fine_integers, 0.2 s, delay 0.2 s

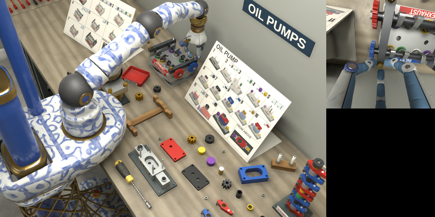R 678 147 118, -1 0 -100, 39 92 0, 21, tips 0 -19 147, 16 9 146, -16 10 146. Base. Camera -187 -869 1236, 38 55 -74, 83 -56 1
67797,14715,11802,-6173,-30751,23,2073,0,-1856,14679,1574,887,14624,-1566,978,14613,0,0,0

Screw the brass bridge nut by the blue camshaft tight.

67755,14698,11579,2762,-31248,35,2014,0,-1815,14632,1518,855,14618,-1568,1010,14581,0,0,-1
